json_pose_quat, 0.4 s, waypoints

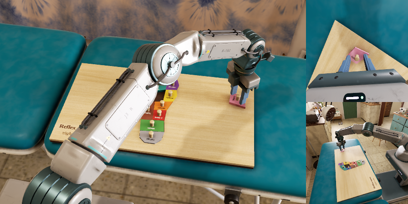R 652 -363 770, 0 0 -100, -77 -64 0, 40. Camera -279 -288 1733, 65 15 -74, 21 -98 -1
{"arm": {"position": [0.652, -0.363, 0.770], "rotation": [0.000, -0.906, 0.423, 0.002], "gripper": 0.040}}

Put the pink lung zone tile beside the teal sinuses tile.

{"arm": {"position": [0.652, -0.362, 0.767], "rotation": [0.000, -0.906, 0.423, 0.001], "gripper": 0.000}}
